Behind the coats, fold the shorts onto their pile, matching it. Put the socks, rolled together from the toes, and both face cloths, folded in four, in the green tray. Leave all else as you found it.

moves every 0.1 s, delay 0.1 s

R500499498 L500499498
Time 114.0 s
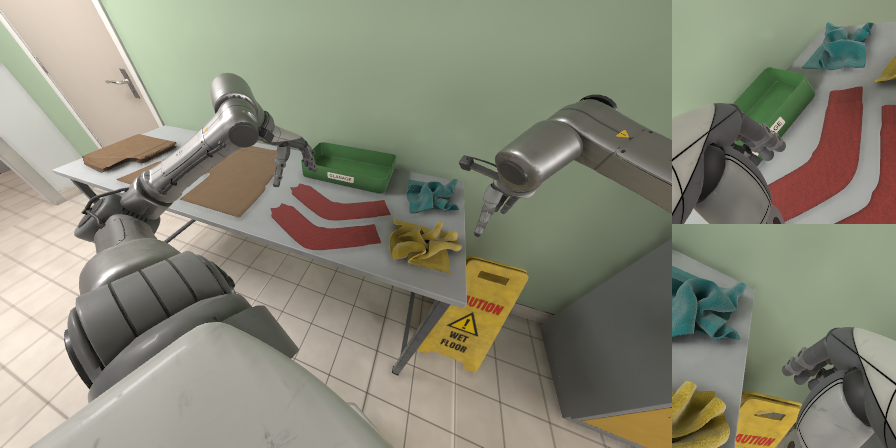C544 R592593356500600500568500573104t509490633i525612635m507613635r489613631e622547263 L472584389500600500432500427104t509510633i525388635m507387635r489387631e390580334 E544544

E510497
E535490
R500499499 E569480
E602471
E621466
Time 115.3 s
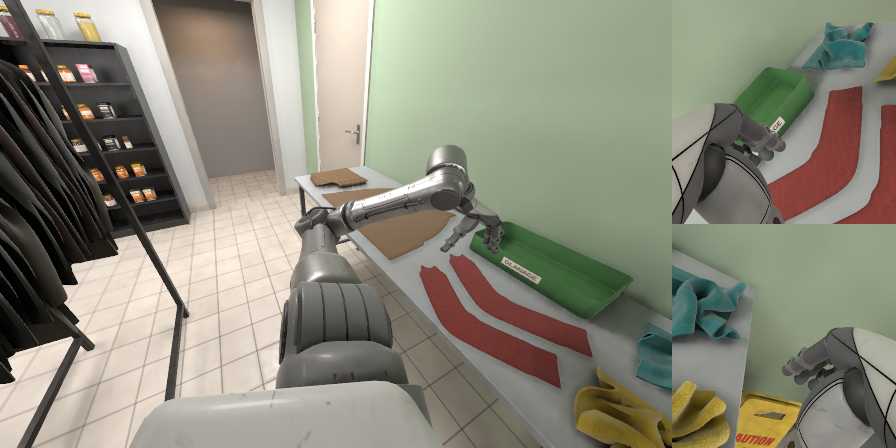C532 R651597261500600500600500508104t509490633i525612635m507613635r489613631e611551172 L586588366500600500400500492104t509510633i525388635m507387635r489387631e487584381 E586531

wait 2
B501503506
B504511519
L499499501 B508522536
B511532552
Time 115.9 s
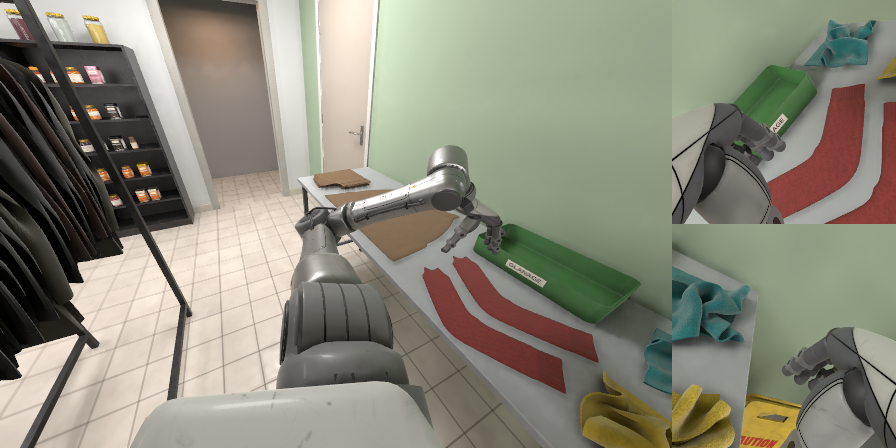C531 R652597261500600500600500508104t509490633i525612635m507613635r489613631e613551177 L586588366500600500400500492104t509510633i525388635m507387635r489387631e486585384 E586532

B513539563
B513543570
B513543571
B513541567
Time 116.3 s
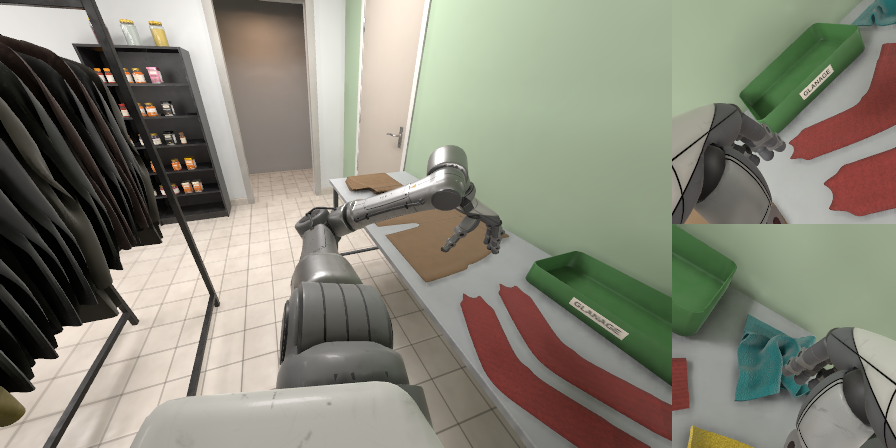C532 R651597261500600500600500508104t509490633i525612635m507613635r489613631e611551172 L585589366500600500400500492104t509510633i525388635m507387635r489387631e487584381 E586531

B512535558
B509527544
B505517528
hold
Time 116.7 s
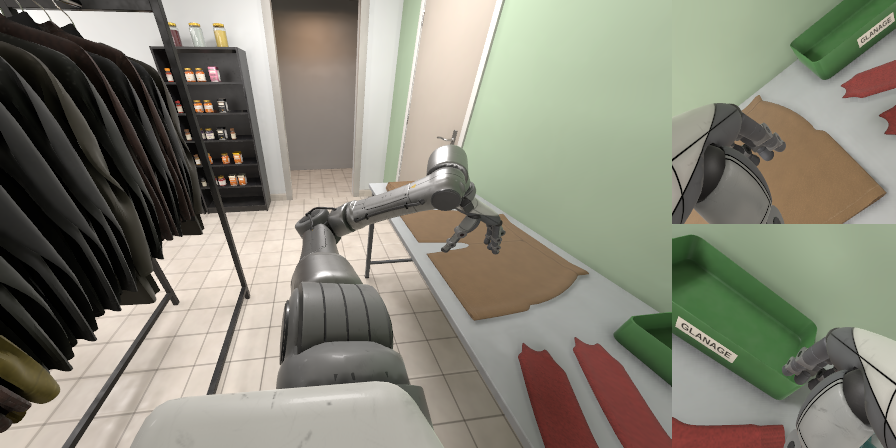C532 R651597260500600499600500508104t509490633i525612635m507613635r489613631e611550171 L585589365500600499400500492104t509510633i525388635m507387635r489387631e486584380 E586531

B500504502
B500507499
B501513500
B501519500
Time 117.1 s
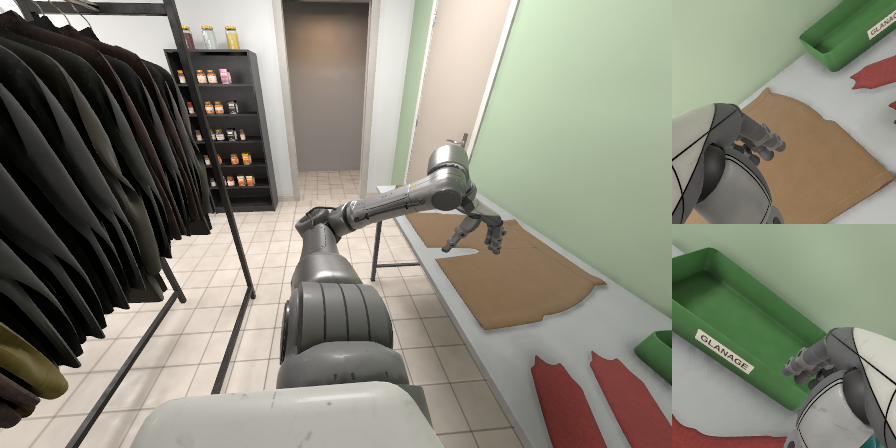C531 R652597261500600500600500508104t509490633i525612635m507613635r489613631e612551173 L586587366500600500400500492104t509510633i525388635m507387635r489387631e488584382 E586531

B501525500
B500531500
B500535500
B500539500
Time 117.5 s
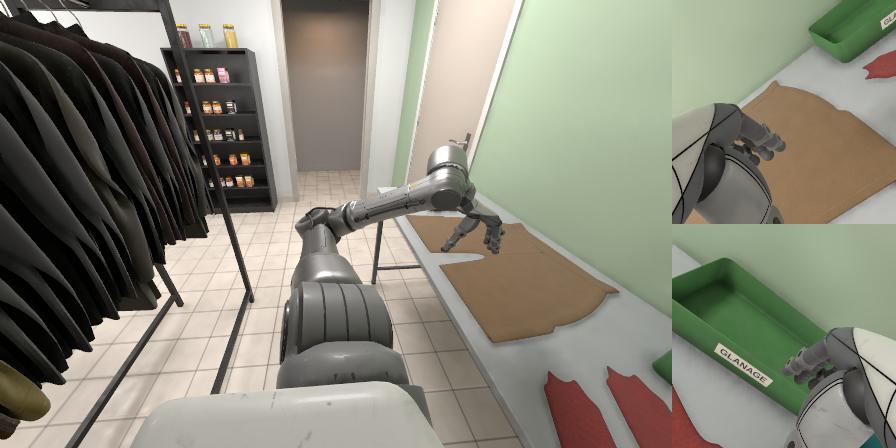C531 R651597261500600500600500508104t509490633i525612635m507613635r489613631e611551174 L586588366500600500400500492104t509510633i525388635m507387635r489387631e487585383 E586531

B501543500
B501548500
B501552500
B501556500
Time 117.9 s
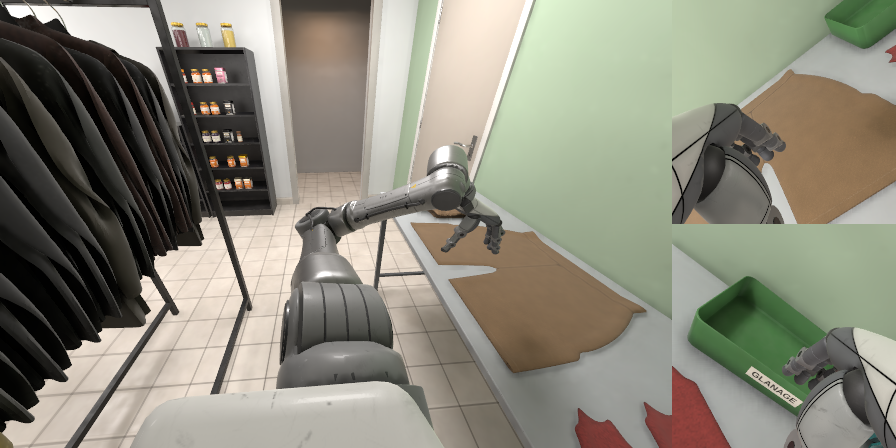C531 R652597261500600500600500508104t509490633i525612635m507613635r489613631e611551172 L586588366500600500400500492104t509510633i525388635m507387635r489387631e487585381 E586531

B501559500
B501562500
B501564500
B501567500
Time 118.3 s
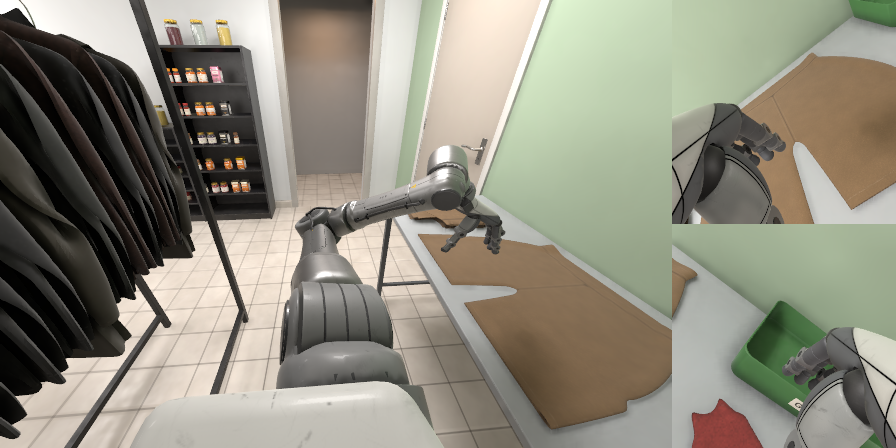C531 R651597261500600500600500508104t509490633i525612635m507613635r489613631e611551175 L586588366500600500400500492104t509510633i525388635m507387635r489387631e487584384 E586531

B501568500
L499499499 B501570500
B502571500
B502571500
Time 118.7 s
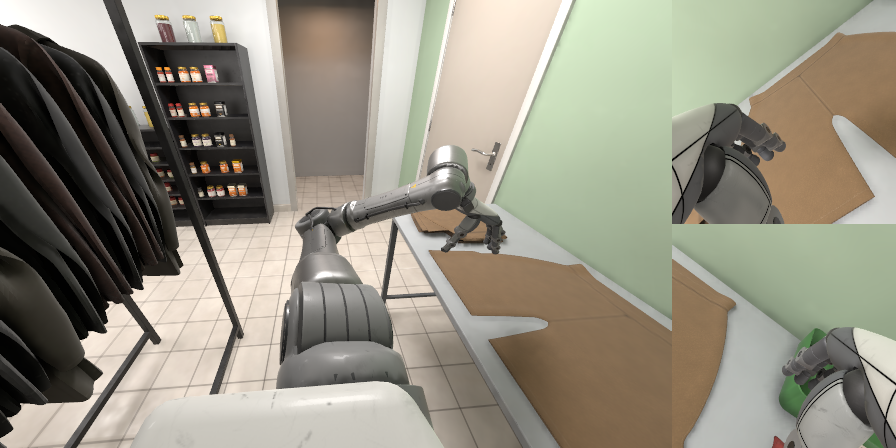C531 R651597261500600500600500508104t509490633i525612635m507613635r489613631e611551176 L586588366500600500400500492104t509510633i525388635m507387635r489387631e487584385 E586531

B501570500
B501570500
B501570499
B501569500
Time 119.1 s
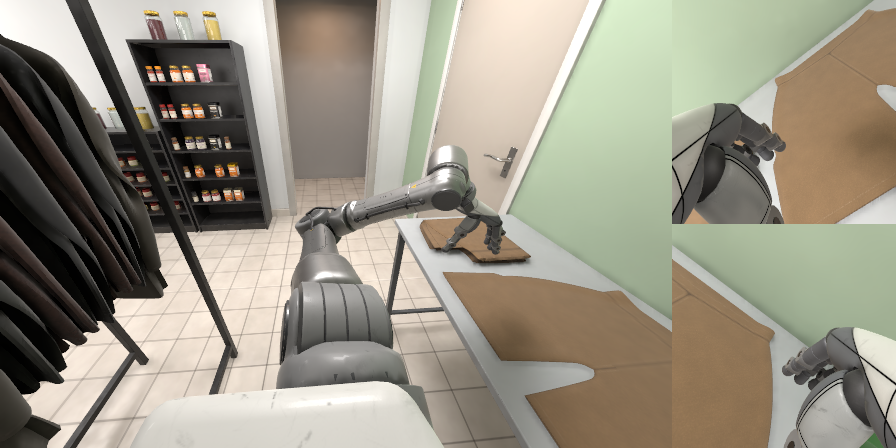C532 R651597261500600500600500508104t509490633i525612635m507613635r489613631e611551175 L586588366500600500400500492104t509510633i525388635m507387635r489387631e487584385 E586531

B501567500
B501564500
B501562500
B501560500
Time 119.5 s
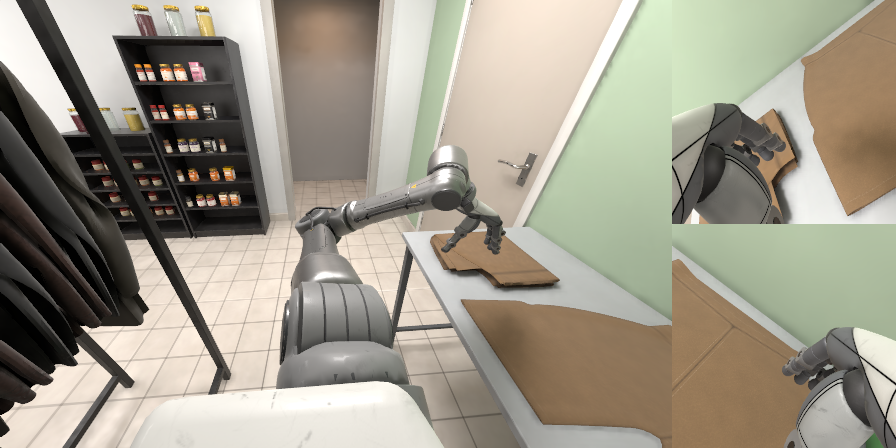C532 R651597260500600500600500508104t509490633i525612635m507613635r489613631e611551174 L586588366500600500400500492104t509510633i525388635m507387635r489387631e487584384 E586531

B501557500
B501553500
B501548500
B501545500
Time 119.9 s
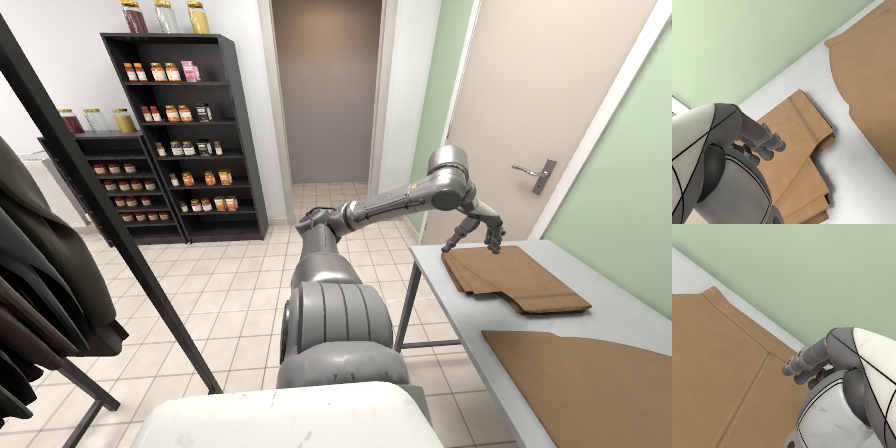C532 R651597260500600500600500508104t509490633i525612635m507613635r489613631e611551173 L586588365500600499400500492104t509510633i525388635m507387635r489387631e487584383 E586531

B501540500
B500536500
B500531500
B500526500
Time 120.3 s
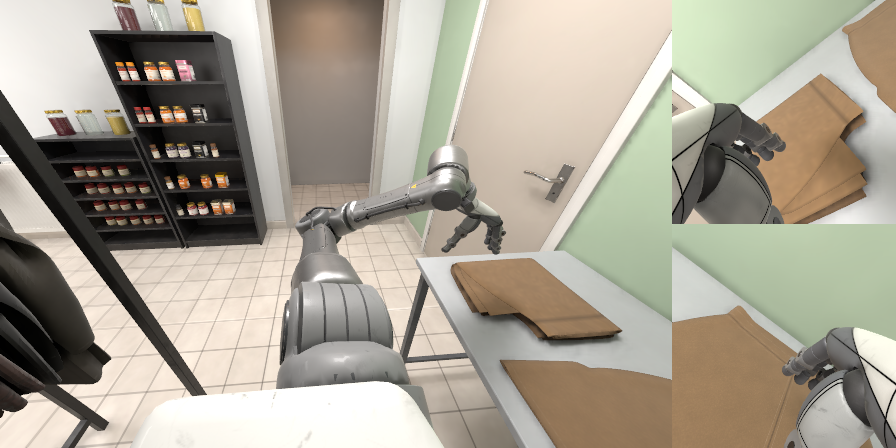C532 R651597260500600500600500508104t509490633i525612635m507613635r489613631e611551173 L586588365500600500400500492104t509510633i525388635m507387635r489387631e487584382 E586531

B501520500
B500515500
B500510500
hold
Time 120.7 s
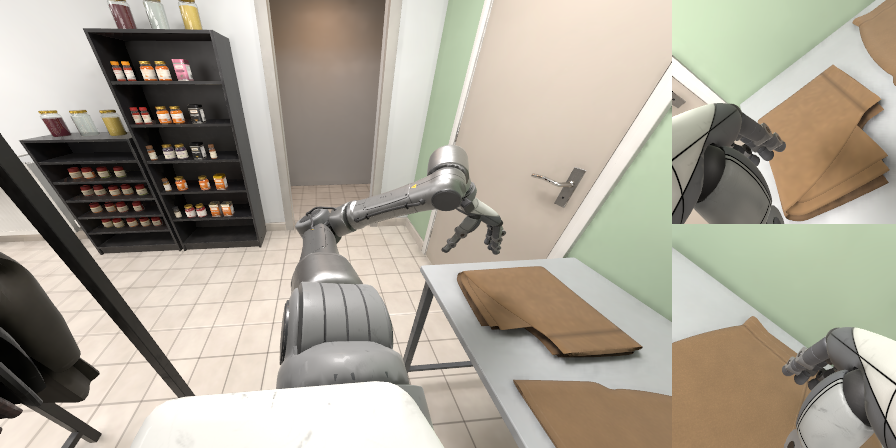C532 R652597260500600500600500508104t509490633i525612635m507613635r489613631e611551171 L586588365500600500400500492104t509510633i525388635m507387635r489387631e488584380 E586531

hold
hold
hold
hold
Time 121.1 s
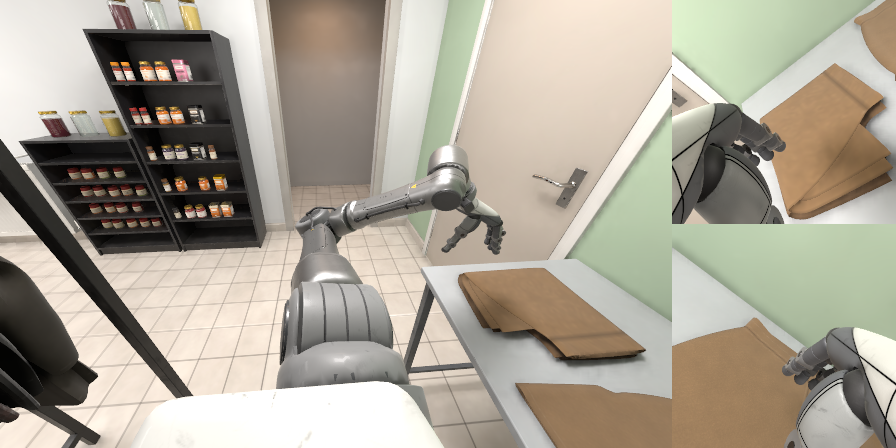C531 R652597261500600500600500508104t509490633i525612635m507613635r489613631e611551172 L586588366500600500400500492104t509510633i525388635m507387635r489387631e488584381 E586531

E499500
E487503
E462508
E428515
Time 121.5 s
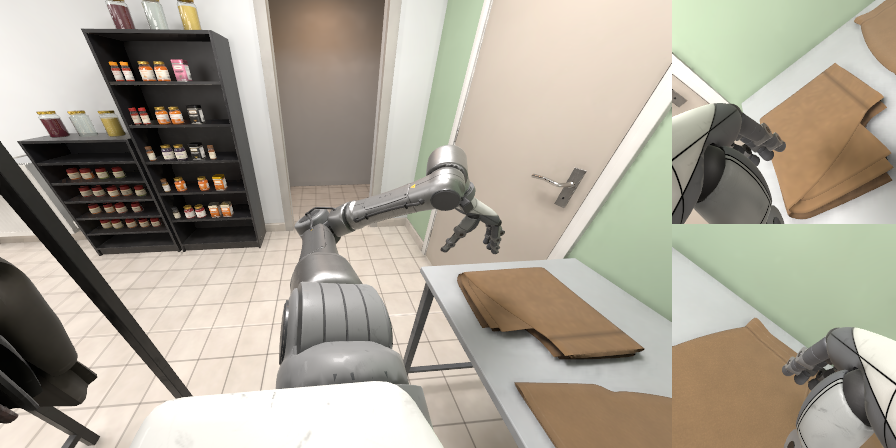C532 R651597264500600500599500510104t509490633i525612635m507613635r489613631e613551174 L583588368500600500401500490104t509510633i525388635m507387635r489387631e484584380 E585532

E395522
E368528
E351531
E346532
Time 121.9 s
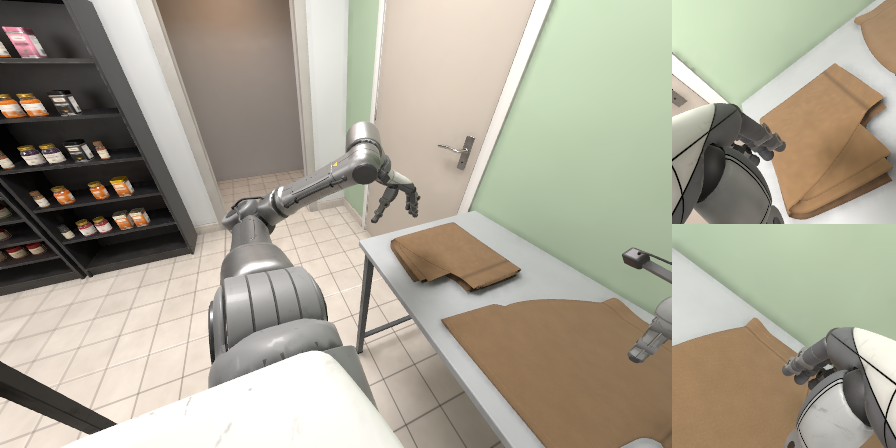C536 R630596314500600500590500544104t509490633i525612635m507613635r489613631e625549216 L531587388500600500410500456104t509510633i525388635m507387635r489387631e434583366 E565536

E354530
E374526
E404520
E440513
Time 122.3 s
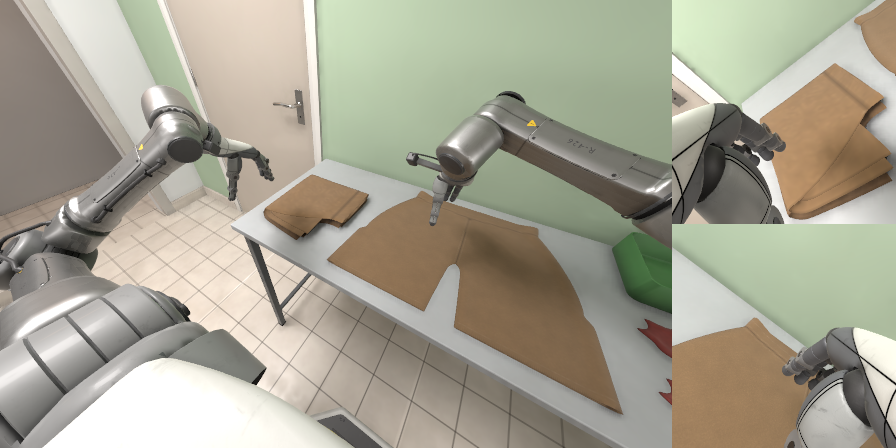C543 R558593374500600500548500588104t509490633i525612635m507613635r489613631e611547292 L434584377500600500452500412104t509510633i525388635m507387635r489387631e368580303 E529543

hold
hold
hold
hold
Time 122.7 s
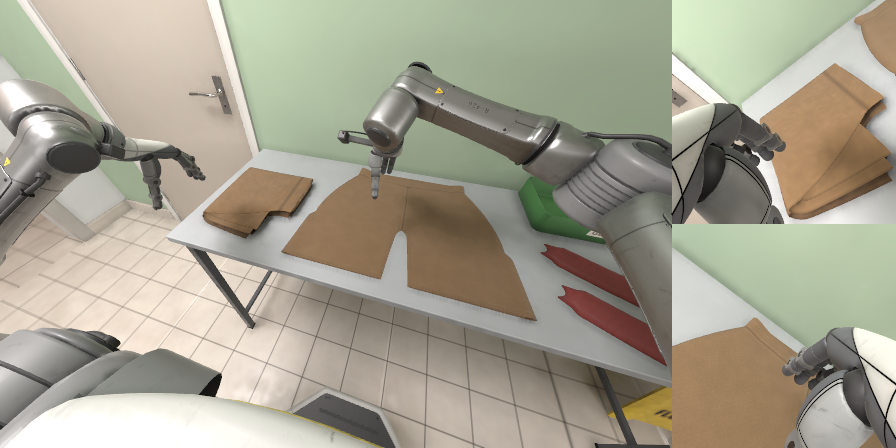C546 R528592383500600500529500596104t509490633i525612635m507613635r489613631e596546313 L406584360500600500471500404104t509510633i525388635m507387635r489387631e356580274 E517546

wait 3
R501496499e499498501 L501496499e500496501
R501490499e499492501 L501490499e500491501
R501483498e498485501 L501483498e500484501
R501477498e498480501 L501477498e500479502
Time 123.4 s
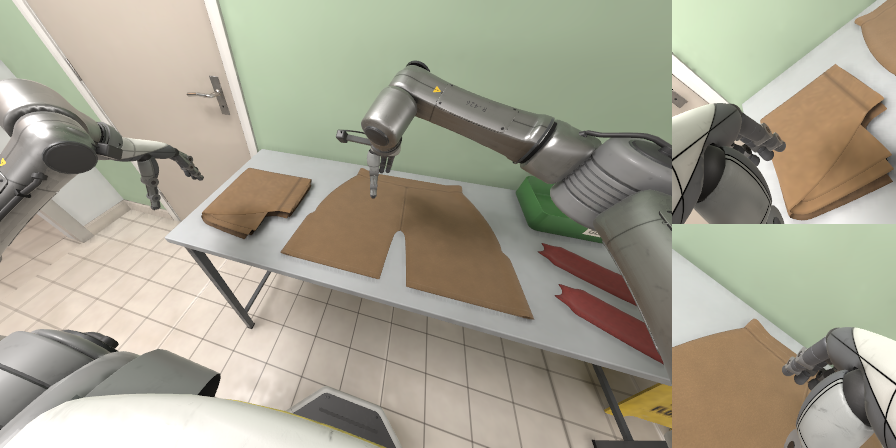C546 R528592383500600500529500596104t509490633i525612635m507613635r489613631e596546313 L406584360500600500471500404104t509510633i525388635m507387635r489387631e356579274 E517546

R501473498e498477501 L500472498e500475503
R501473499e498476501 L500472499e500475503
R500476499e498478501 L501475499e500477502
R500478499e498480501 L501478499e500478501
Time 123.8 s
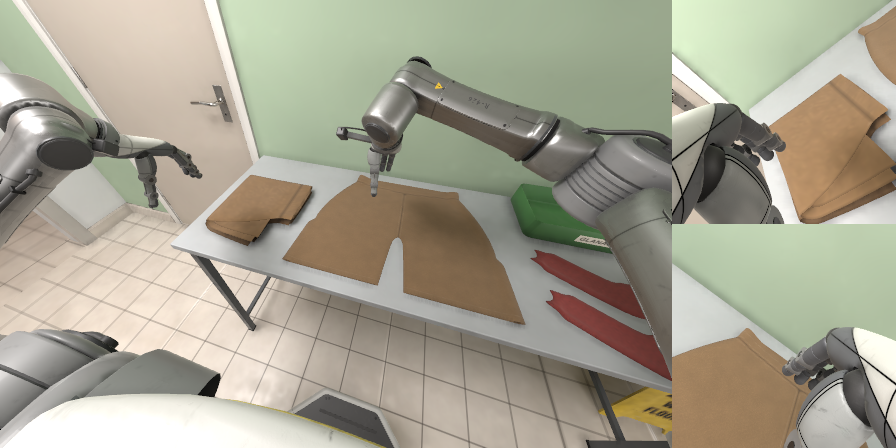C546 R528591383500600500529500596104t509490633i525612635m507613635r489613631e596544314 L406582360500600500471500404104t509510633i525388635m507387635r489387631e356577275 E517546

R500478499e498480501 L501478498e500478501
R501479499e498481501 L501479498e500479501
R501479498e498481501 L501479498e500480501
R501480498e499482501 L500480499e500481501
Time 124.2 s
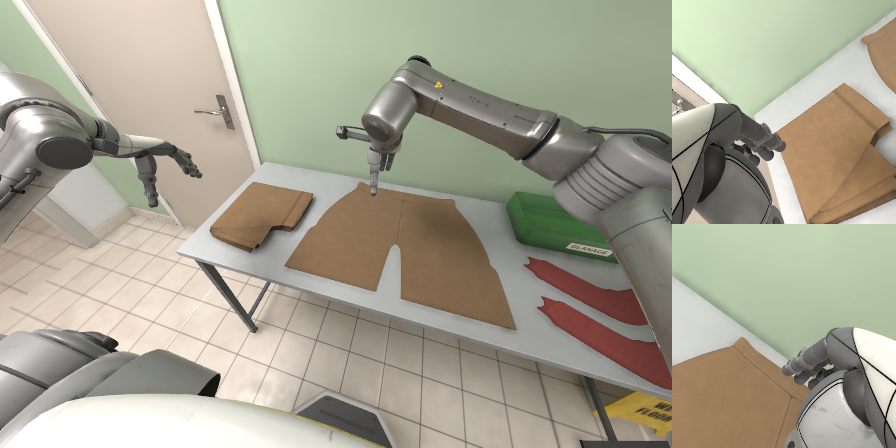C546 R528590383500600500529500596104t509490633i525612635m507613635r489613631e596544313 L406582360500600500471500404104t509510633i525388635m507387635r489387631e356577275 E517546

R501480499e498481501 L500479499e500480501
R501480499e498482501 L501480499e501480501
R501478498e498480501 L501478498e501479501
R500477498e498478501 L501477498e500477501
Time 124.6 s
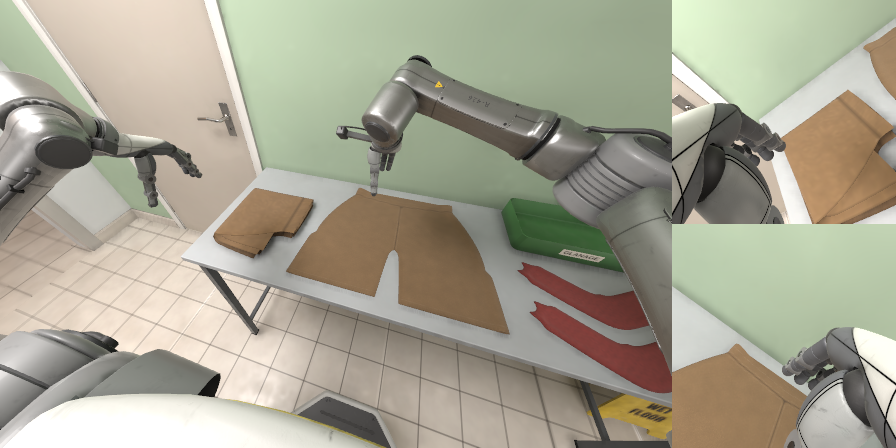C546 R528591383500600500529500596104t509490633i525612635m507613635r489613631e596545313 L406582360500600500471500404104t509510633i525388635m507387635r489387631e356578275 E517546

R501479498e498480501 L501478498e500479501
R501483499e498483501 L501483499e501482500
R501490499e498489501 L501490499e501488499
hold
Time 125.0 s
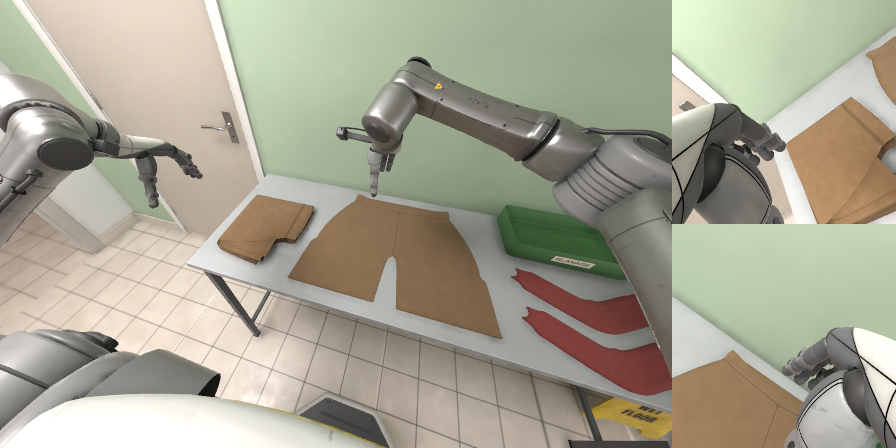C546 R528591383500600500529500596104t509490633i525612635m507613635r489613631e596545313 L406582360500600500471500404104t509510633i525388635m507387635r489387631e356579274 E517546

L500499498
hold
hold
hold
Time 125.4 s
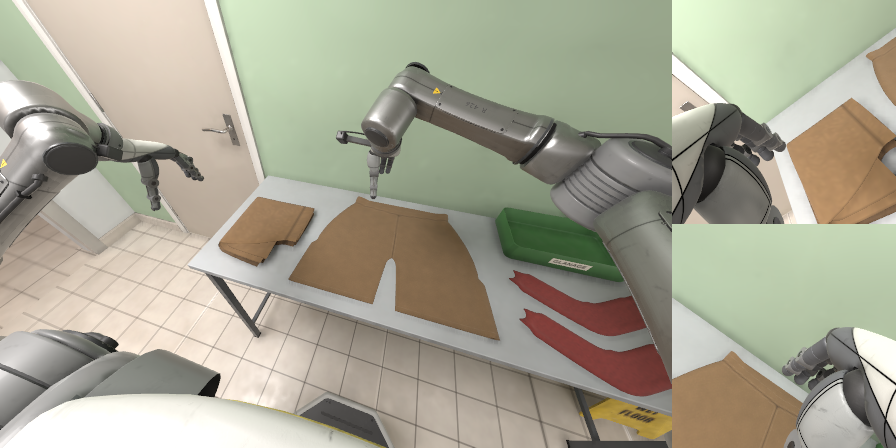C546 R528593383500600500529500596104t509490633i525612635m507613635r489613631e596546313 L406584360500600500471500404104t509510633i525388635m507387635r489387631e356580274 E517546

B501502497
B503507488
B506514476
B509521462
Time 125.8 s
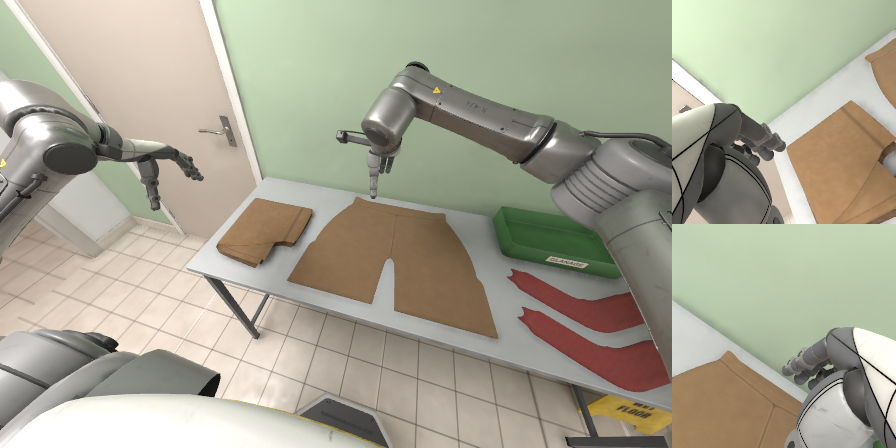C546 R527592384500600500529500596104t509490633i525612635m507613635r489613631e595546314 L405583360500600500471500404104t509510633i525388635m507387635r489387631e355580275 E517546

B513528450
B516534440
B519538432
B520541425
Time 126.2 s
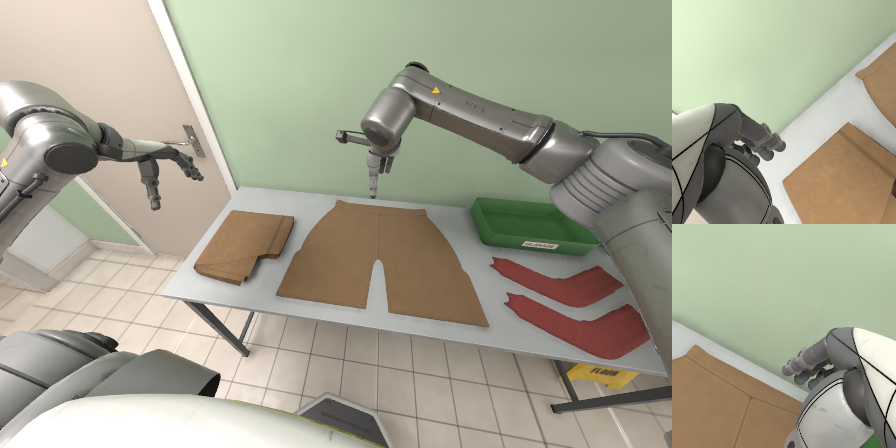C546 R527593384500600500529500596104t509490633i525612635m507613635r489613631e595546315 L406584360500600500471500404104t509510633i525388635m507387635r489387631e356580269 E517546

B521544421
B522545420
B522544421
B521542423
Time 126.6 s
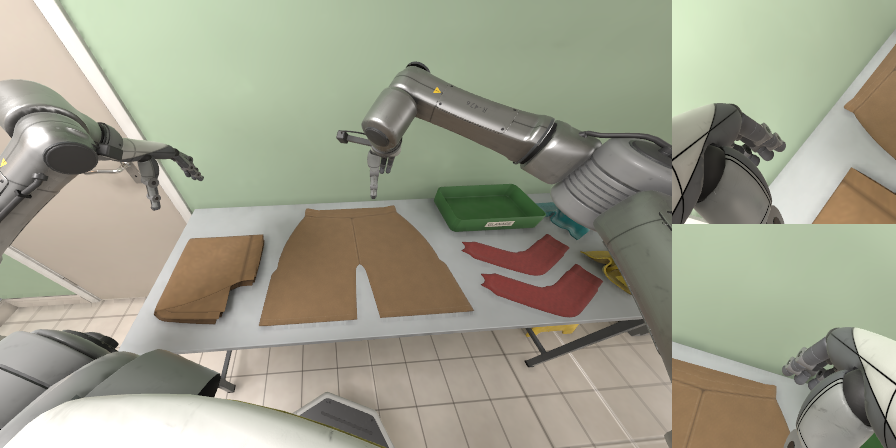C546 R528593383500600500529500596104t509490633i525612635m507613635r489613631e595546315 L406584360500600500471500404104t509510633i525388635m507387635r489387631e357580269 E517546

B519539429
B517535437
B515530446
B511524457
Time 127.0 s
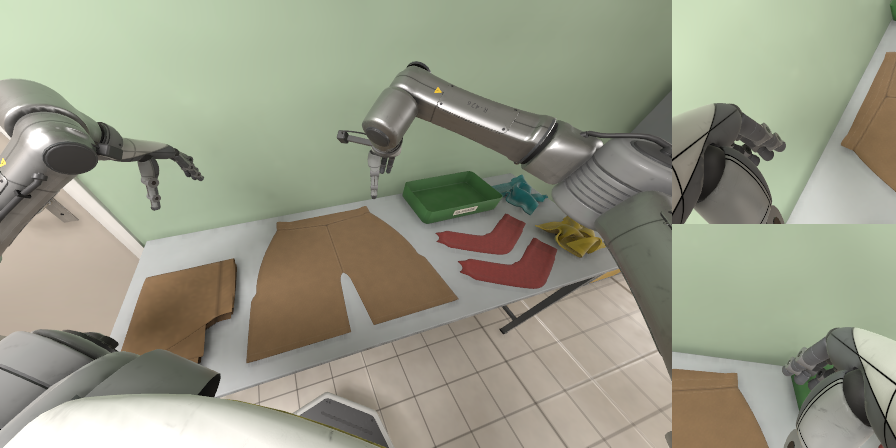C546 R528593383500600500529500596104t509490633i525612635m507613635r489613631e597546313 L406584360500600499471499404104t509510633i525388635m507387635r489387631e356579274 E517546

B507517470
B504509484
hold
hold
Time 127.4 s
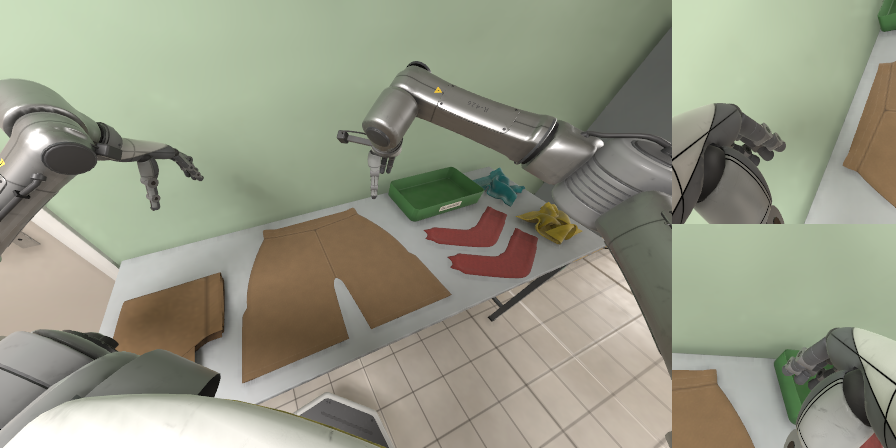C546 R528593383500600500529500596104t509490633i525612635m507613635r489613631e597546313 L406584359500600499471500404104t509510633i525388635m507387635r489387631e356580273 E517546

hold
hold
hold
hold
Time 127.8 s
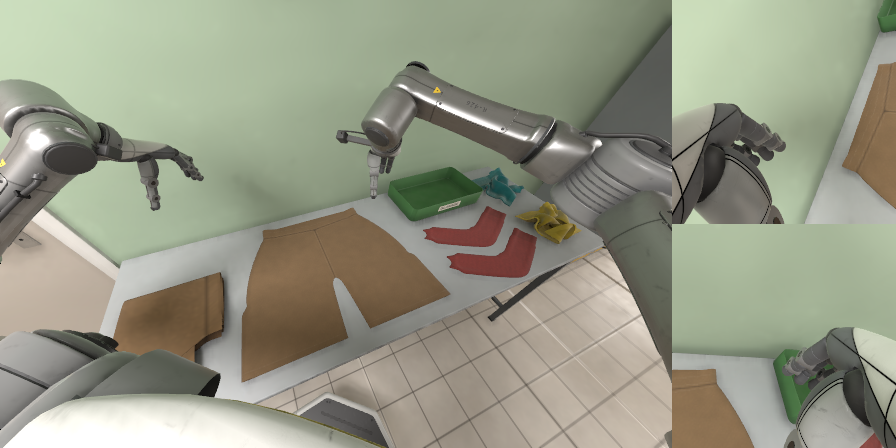C546 R528593383500600500529500596104t509490633i525612635m507613635r489613631e596546313 L406584360500600500471500404104t509510633i525388635m507387635r489387631e356580274 E517546

hold
hold
R501499498 E501501
E504513
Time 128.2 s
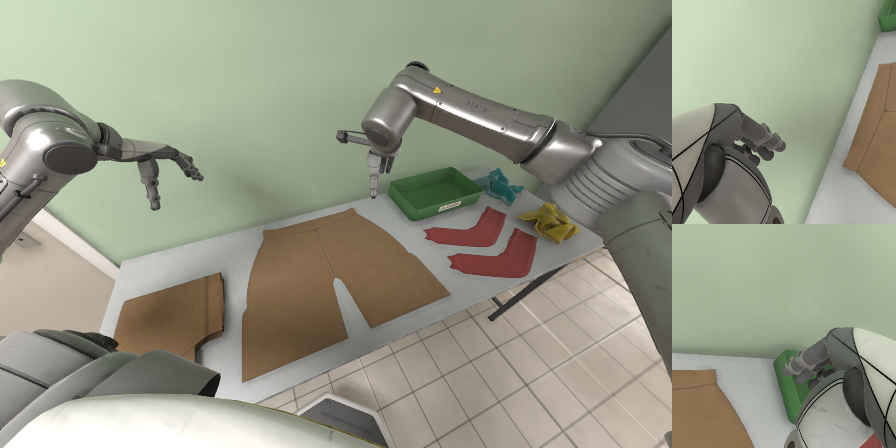C546 R528593383500600500529500596104t509490633i525612635m507613635r489613631e596546313 L406584360500600500471500404104t509510633i525388635m507387635r489387631e356580274 E517546

E510529
E513538
E511531
hold
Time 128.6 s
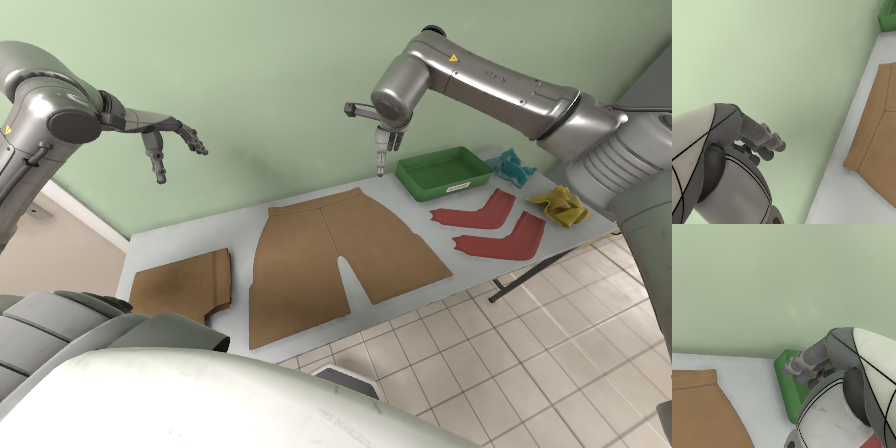C553 R534591383500600500533500594104t509490633i525612635m507613635r489613631e599544311 L411582365500600500467500406104t509510633i525388635m507387635r489387631e358578281 E520553

hold
hold
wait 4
R499500498500500501500
R495502496500499503500
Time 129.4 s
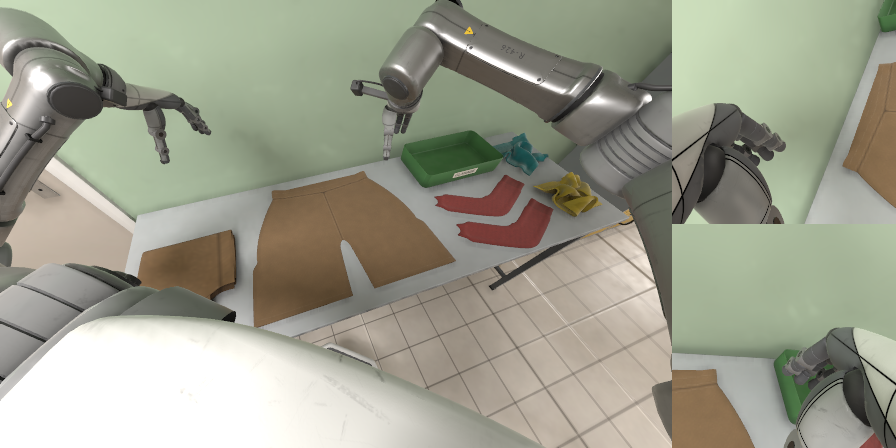C554 R535590383500600500534500594104t509490633i525612635m507613635r489613631e600544310 L412581367500600500466500406104t509510633i525388635m507387635r489387631e358577283 E520554

R489505493500498507500e502503499
R482508490499498512500e503504500
R476510486498498516500e505506499
R470512482497498520500e506509497
